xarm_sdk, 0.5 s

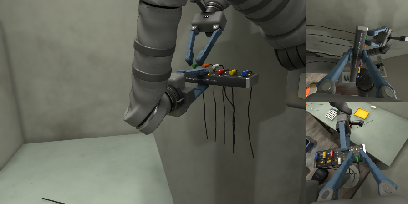R 328 271 315, -9 64 -77, 99 14 0, 18. L 273 309 268, 13 -99 10, -1 10 99, 24. Camera -161 899 417, 71 -65 -28, -69 -73 -5
right.set_servo_cartesian([328.3, 270.8, 315.4, -179.9, -40.0, 97.9])
right.set_gripper_position(124)
left.set_servo_cartesian([273.4, 308.7, 268.3, 84.2, 0.2, 7.6])
left.set_gripper_position(165)

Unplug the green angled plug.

right.set_servo_cartesian([328.2, 270.7, 315.5, -179.8, -40.0, 97.8])
left.set_servo_cartesian([302.3, 303.1, 254.0, 84.6, 0.2, 7.6])
left.set_gripper_position(0)
